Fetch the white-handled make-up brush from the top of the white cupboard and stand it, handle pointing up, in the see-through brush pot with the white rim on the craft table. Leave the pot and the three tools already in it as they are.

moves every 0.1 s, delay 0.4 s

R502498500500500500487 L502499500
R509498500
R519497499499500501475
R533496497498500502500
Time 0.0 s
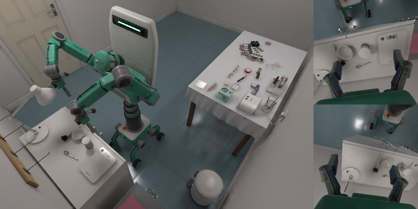C551 R321753489500600500578500437116e306692572 L378765418500600500578500437116e450673444

R546496495498500502463
R553498493497500503500e517482483 L502498500
R555501491495500504488e519481481
R552507488493500505500e524479477
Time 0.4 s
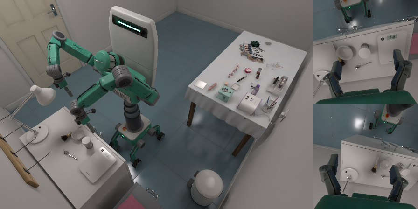C551 R328753488499600499578500437101e308689570 L378765418500600500578500437116e450673444

R548515484492500506488e529478473
R535527480490500507500e530482469
R518537476488500509488e529485466
R501543475488500509500e526490465
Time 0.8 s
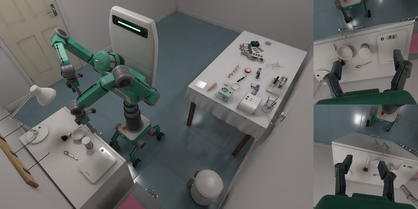C551 R351754484492599492578501437066e318679562 L378765418500600500578500437116e450673444

R488544476489500507488e523496464
R480543479490500506500e519500464
R476542480491500506500e514505461
R474541482493500505500e507513459 L501499501
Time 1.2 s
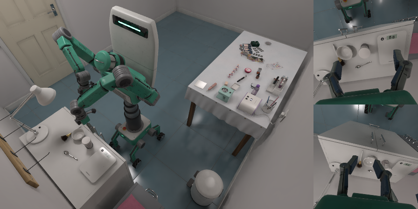C551 R359770474479595477577502436043e333672547 L378765418500600500578500437116e450673444

R474539482494500505500e496520461
R478532485495500504500e489523467
R484524489496500502500
R491513494
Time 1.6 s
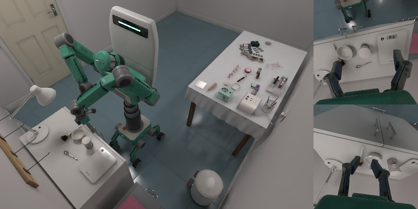C551 R349789465471589466577500436031e339674530 L378765418500600500578500437116e450673444

R497504499499500501500
R500499500
hold
hold
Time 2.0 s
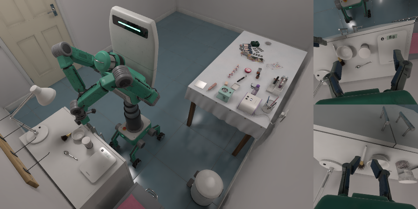C551 R342801460468587462577500436031e335682520 L378765418500600500578500437116e450673444

hold
hold
R501497501
hold
hold
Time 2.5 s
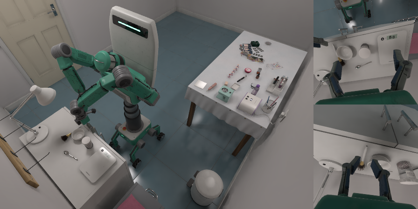C551 R342801460468586461577500436031e335683519 L378765418500600500578500437116e450673444

R501500500
R498507497
R494516493
R491523490
R490527488
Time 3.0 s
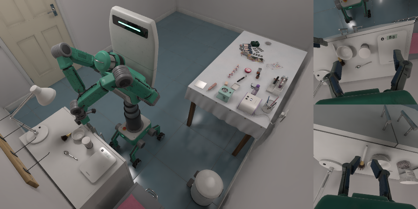C551 R342800460468586461577500436031e335682519 L378765418500600500578500437116e450673444

R491526489500500500500
R492522491
R494516493
R497511495
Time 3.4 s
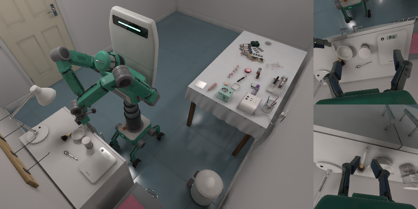C551 R339809456468586461577500436031e330691512 L378765418500600500578500437116e450673444

R499505498
R500502499500499500490
R500502499500500500490
R500502499500500500490
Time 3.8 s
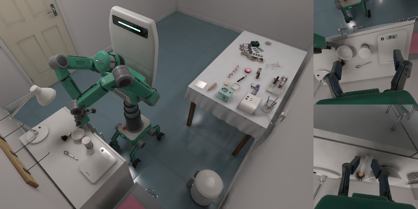C551 R335818452468587462577500436031e327698507 L378765418500600500578500437116e450673444

hold
hold
R499502501500500500478
hold
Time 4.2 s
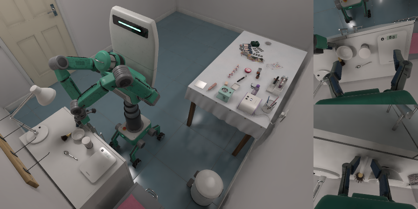C551 R335818452468586462577500436030e327698507 L378765418500600500578500437116e450673444

hold
hold
hold
R501493502
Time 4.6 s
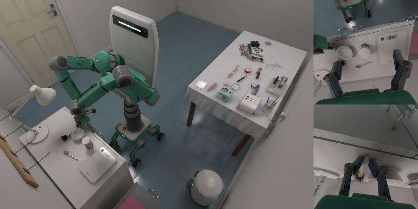C551 R335818451468586461577500437013e326699507 L378765418500600500578500437116e450673444

R504483504500501499500
R508469507500506495500e511474518
R511459510500511490500e512467527
R514455512499515487500e508468535
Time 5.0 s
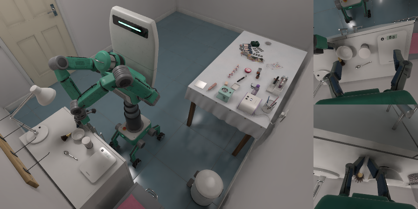C551 R335818452468586461577500436012e327698508 L378765418500600500578500437116e450673444

R516454513499517484500e500474539
R517456513499519482500e491482542
R517457513499520482500e483490543
R516458514499520482500e480497541
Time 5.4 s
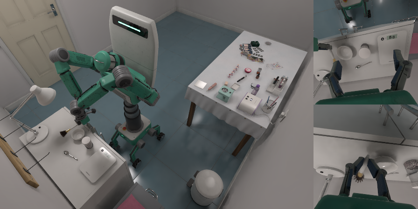C551 R339802455474590465566490426012e331685519 L378765418500600500578500437116e450673444

R515459513499520482500e480500539
R514460511499520481500e481503536
R513460509499520481500e483505533
R511460506499519482500e486505530
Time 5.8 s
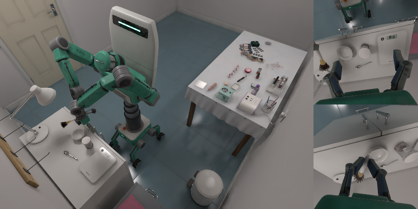C551 R346784461489594468537475411012e325679538 L378765418500600500578500437116e450673444

R508461504499518484500e489505525
R504468501499514488500
R501478499500508492500
R501488498500504496500
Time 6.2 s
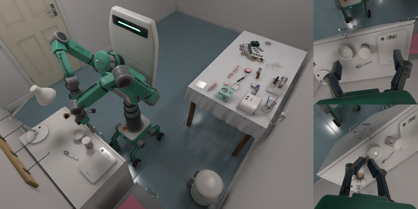C551 R352765465507594467497467406012e319680553 L378765418500600500578500437116e450673444

hold
R502498500
hold
hold
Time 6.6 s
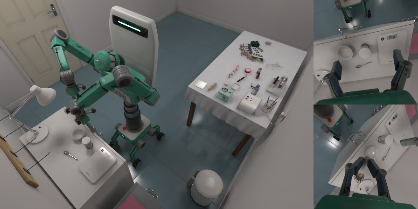C551 R352757465513593466483468407012e317681559 L378765418500600500578500437116e450673444

hold
B500500502
B499502508
B499504517
B498506526
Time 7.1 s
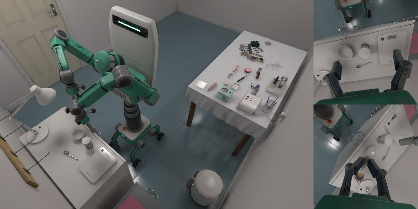C551 R352757465513593466483468407012e317681559 L378765418500600500578500437116e450673444

B497508534
B497510542
B496511550
B495512557
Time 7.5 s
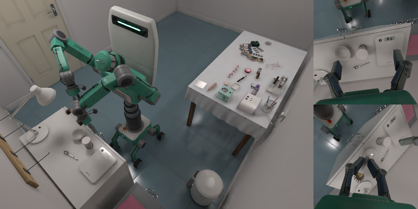C551 R356757461515593466487468406012e317680553 L384765415501600500581499441116e455673445

B495513563
B495515568
B494516573
B493517576
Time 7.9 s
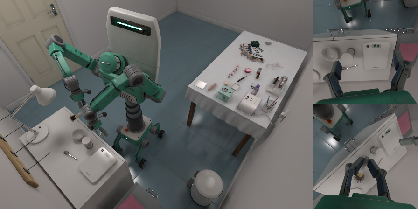C551 R371757448520593469501468405012e319680533 L406765407500600500589500454116e471673447

B493517579
B493517581
B493517582
B493518580
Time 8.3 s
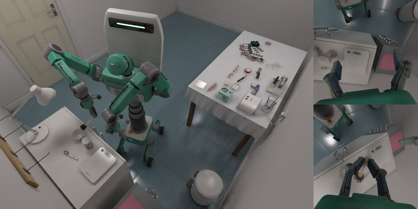C551 R396757434526593474522468408012e326680506 L438765402500600500597500474116e494673455

B493517579
B493517577
B494516573
B494515569
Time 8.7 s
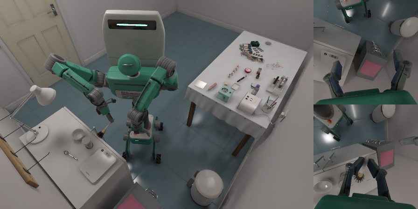C551 R431757425532593482547468417012e341681478 L480765406500600500600500502116e517673470

B494514565
B495513559
B496511551
B497509543
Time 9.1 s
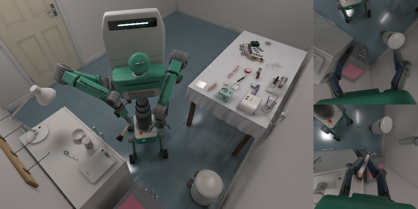C551 R456757424535593489562468428012e361681456 L509765415500600500598500521116e533673488

B497508536
B498506528
B499504519
B499502510
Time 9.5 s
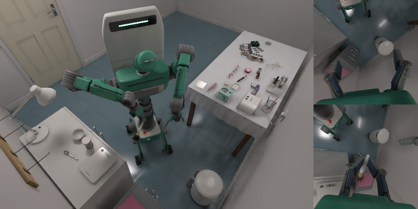C551 R477757428536593494573468439012e377681444 L530765427500600500593500536116e543673502

B501502505
B506504509
B513507518
B520511528
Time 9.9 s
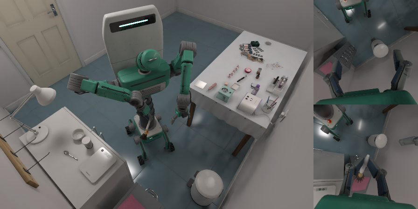C551 R485757430536593497576468444012e384681440 L538765433500600500591500542116e546673508

B527515537
B533519546
B538523553
B543526560
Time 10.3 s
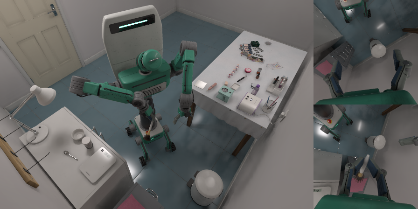C551 R496757426537593499580468449012e394681432 L549765433501600500588499548116e552673509

B547528567
B550530572
B552532576
B554534579
